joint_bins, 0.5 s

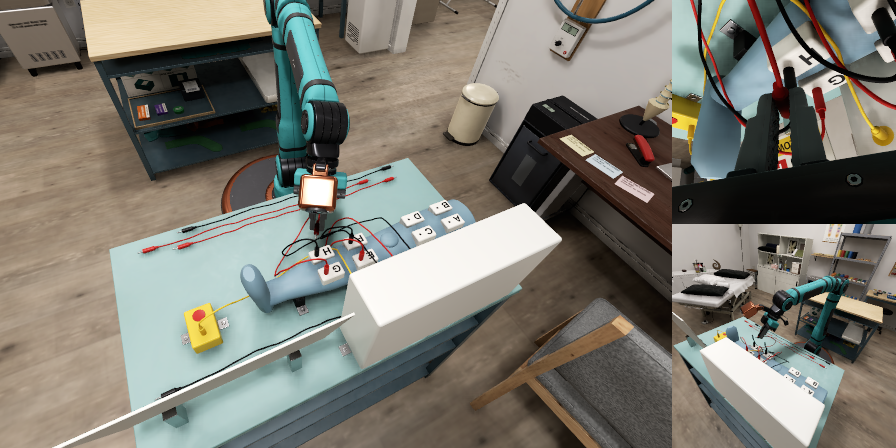R joints 31 -12 108 -11 54 20, 548 -327 1017, 34 -38 -86, 73 68 -1, 10. Base. Camera 900 -668 1651, -40 47 -79, 69 72 7

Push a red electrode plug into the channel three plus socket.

94 130 114 142 137 103 0 128 128 128
